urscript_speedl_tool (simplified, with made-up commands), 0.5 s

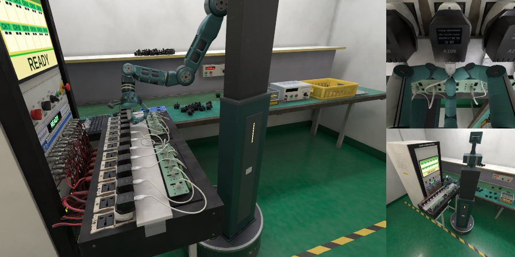R -272 381 927, 20 98 6, 21 -10 97, 9, tips 0 -13 135, 11 6 136, -11 6 135. Base. Camera 540, -1 41 91, 100 2 0

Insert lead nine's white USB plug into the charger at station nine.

speedl(in_tool([0.008, -0.004, -0.012, 0.00, 0.00, 0.00]), a=5)
rq_move(255)
set_thumb([0.000, 0.002, 0.001])
set_index([-0.001, 0.001, 0.003])
set_middle([0.000, 0.001, 0.004])
set_base([0.000, 0.000, 0.000])
